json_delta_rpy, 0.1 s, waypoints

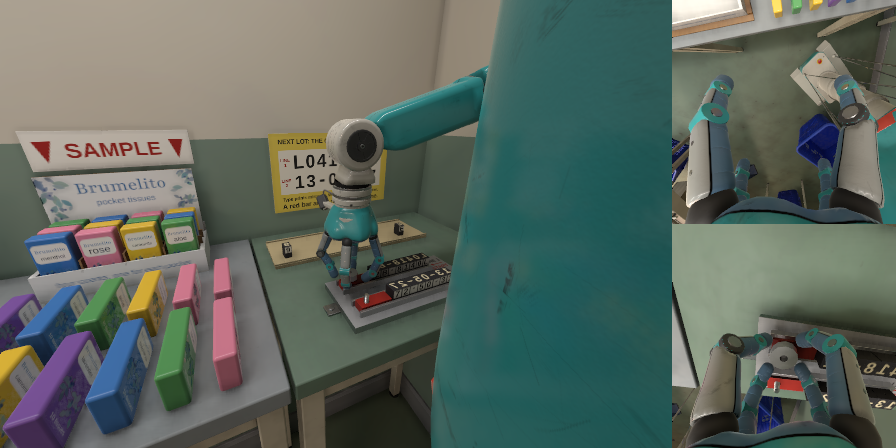R 292 -416 42, 0 1 -100, -95 -32 0, 39, tips 0 -26 123, 26 0 123, 0 27 123, -26 0 123. L 378 179 345, 0 0 -100, 0 -100 0, 126, tips 0 73 123, 73 0 123, 0 -73 123, -73 0 123. Base. Head -60 22. Camera 123 -80 284, 47 -80 -37, -86 -51 0

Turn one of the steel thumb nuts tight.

{"right": {"position": {"x": 0.1, "y": 0.3, "z": -0.2}, "rotation": {"roll": -0.1, "pitch": 0.1, "yaw": -33.2}, "grip": 0.18, "thumb": {"thumb_x": 0.0, "thumb_y": 7.5, "thumb_z": -1.0}, "index": {"index_x": -9.6, "index_y": 0.0, "index_z": -0.9}, "middle": {"middle_x": 0.0, "middle_y": -9.7, "middle_z": -0.9}, "ring": {"ring_x": 8.5, "ring_y": 0.0, "ring_z": -1.0}}, "left": {"position": {"x": -0.2, "y": -0.1, "z": -0.1}}, "base": {"forward": 0.0, "left": -0.2, "turn_left": 0.0}, "head": {"pan": 0.7, "tilt": 0.4}}
